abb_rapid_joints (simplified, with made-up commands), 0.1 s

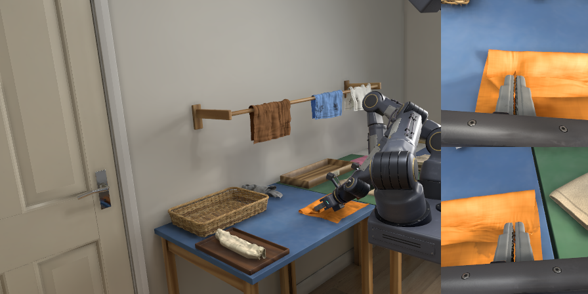R joints 4 64 4 131 12 -73 -25, 469 -149 24, 82 0 -57, 0 -100 0, 2. L joints -75 91 -44 121 24 -36 45, 471 19 25, 82 -1 -57, -1 -100 0, 2. Torso joints 523. Base. Camera -456 1273 631, 76 -62 -20, -64 -76 -9
T_ROB_R: MoveAbsJ [3.8,63.7,4.0,130.9,12.0,-72.6,-24.6], v10, fine, tool0;
T_ROB_R: g_MoveTo 2.3;
T_ROB_L: MoveAbsJ [-74.7,90.7,-43.9,120.9,24.0,-36.0,45.0], v10, fine, tool0;
T_ROB_L: g_MoveTo 2.4;
Set_torso [522.9];
Set_base [0.0,0.0,0.0];

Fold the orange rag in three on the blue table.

T_ROB_R: MoveAbsJ [3.9,63.7,3.9,130.7,11.7,-72.4,-24.5], v20, fine, tool0;
T_ROB_R: g_MoveTo 24.3;
T_ROB_L: MoveAbsJ [-74.6,90.7,-43.8,120.8,24.1,-35.4,45.0], v20, fine, tool0;
T_ROB_L: g_MoveTo 24.4;
Set_base [0.0,0.1,0.0];
